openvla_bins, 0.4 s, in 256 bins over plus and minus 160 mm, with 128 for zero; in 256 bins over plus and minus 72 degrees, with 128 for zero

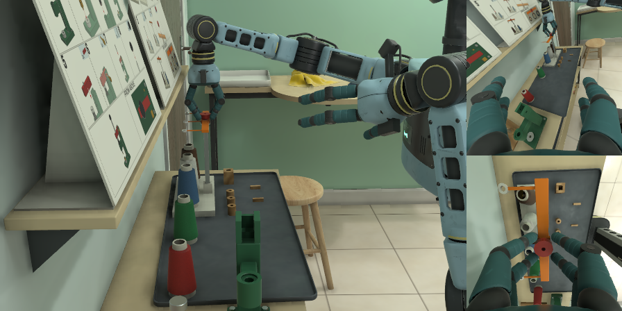R -73 -112 1467, 2 95 33, 100 -3 1, 20, tips 19 -18 131, 19 18 131, -19 18 131, -19 -18 131. L 172 -62 895, -49 16 85, 87 13 48, 112, tips 19 66 131, 19 -66 131, -19 -66 131, -19 66 131. Base. Camera 621, -2 -94 -33

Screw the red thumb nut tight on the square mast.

128 128 128 128 127 128 46 128 128 128 128 128 128 128 128 128 128 128 128 128 128 128 128 128 128 255 128 128 128 128 128 128 128 128 128 128 128 128 128 128 128
